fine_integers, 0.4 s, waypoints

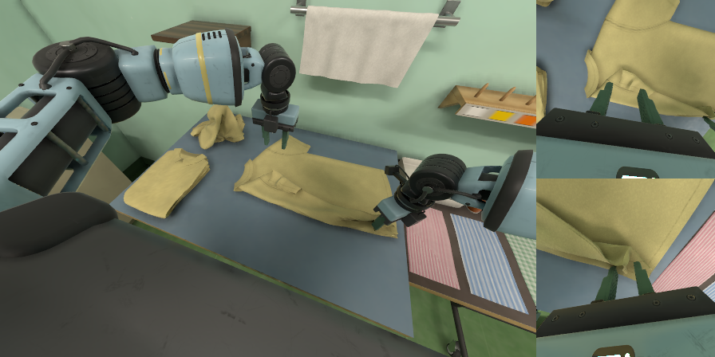R 496 -204 38, 0 0 -100, 64 -77 0, 29. L 582 150 160, 9 -1 -100, 0 -100 1, 44. Base. Head 20 52. Camera 181 26 514, 58 21 -78, 35 -94 0
49603,-20357,3802,29507,10730,14,2931,58155,15003,16044,31305,45,1431,4401,0,0,0,3526,9005

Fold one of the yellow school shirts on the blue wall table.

49450,-20310,2549,29516,10731,26,2931,58194,15004,16067,31288,47,1401,4401,-18,-14,0,3512,8984
